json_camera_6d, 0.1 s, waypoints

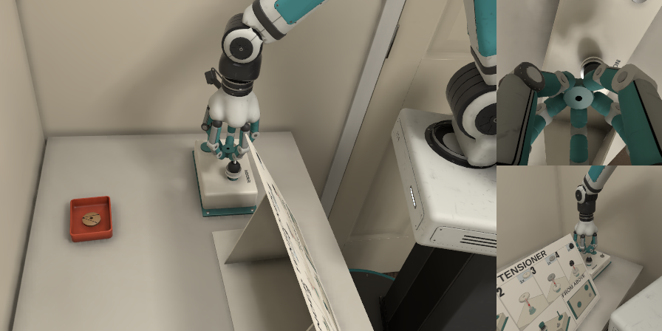R -41 -35 985, -13 74 66, 92 34 -20, 23, tips 0 -20 146, 19 -6 146, 12 15 146, -11 15 146, -20 -6 146. Base. Camera 1550, 12 -74 -66
{"arm": {"position": [-0.041, -0.035, 0.985], "rotation": [0.374, -0.575, 0.728, 0.918, 0.341, -0.203], "gripper": 0.023, "thumb": [0.000, -0.020, 0.146], "index": [0.019, -0.006, 0.146], "middle": [0.012, 0.015, 0.146], "ring": [-0.011, 0.015, 0.146], "little": [-0.020, -0.006, 0.146]}, "base": [0.000, 0.000, 0.000]}

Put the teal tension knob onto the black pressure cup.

{"arm": {"position": [-0.031, -0.031, 0.993], "rotation": [0.353, -0.584, 0.731, 0.927, 0.325, -0.188], "gripper": 0.008, "thumb": [0.000, -0.012, 0.142], "index": [0.007, -0.003, 0.140], "middle": [0.004, 0.005, 0.139], "ring": [-0.003, 0.004, 0.139], "little": [-0.007, -0.003, 0.139]}, "base": [0.000, 0.000, 0.000]}
